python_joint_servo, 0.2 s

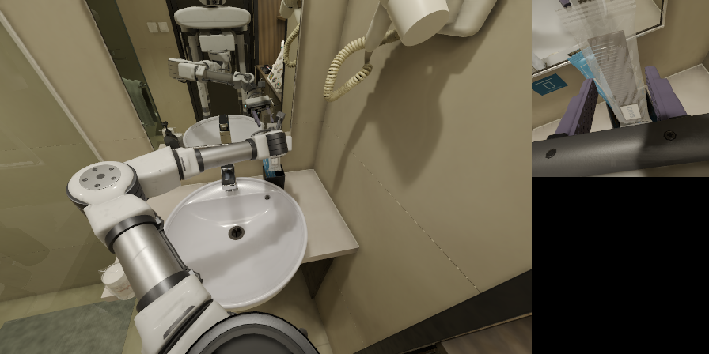R joints -43 102 93 112 137 58 100, 875 -144 250, 83 -17 -52, -18 -98 4, 51. Torso joints 651. Base. Camera 252 -13 649, 74 -12 -67, -16 -99 0
arm.servo_j([-0.745, 1.777, 1.618, 1.948, 2.386, 1.011, 1.751])
arm.gripper.move(0.051)
torso.move(0.651)
base.move(0.000, 0.000, 0.000)

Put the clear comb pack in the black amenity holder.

arm.servo_j([-0.739, 1.701, 1.681, 1.963, 2.579, 1.000, 1.679])
arm.gripper.move(0.047)
